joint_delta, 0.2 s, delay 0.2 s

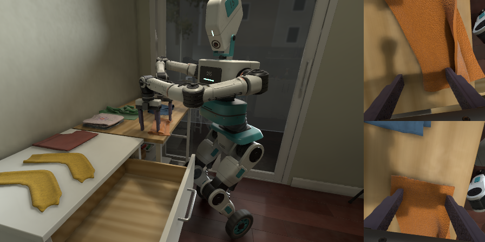R joints 105 53 -112 129 -87 75 22, 341 -197 781, -3 3 -100, -77 63 4, 83. L joints 80 -3 -81 70 78 -97 -58, 462 -66 778, -3 2 -100, -77 63 3, 83. Torso joints 239. Base. Camera 706 836 1163, -41 -85 -34, -90 43 3

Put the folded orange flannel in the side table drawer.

R498503499488502504487501 L501491498481496504490500 B500500500
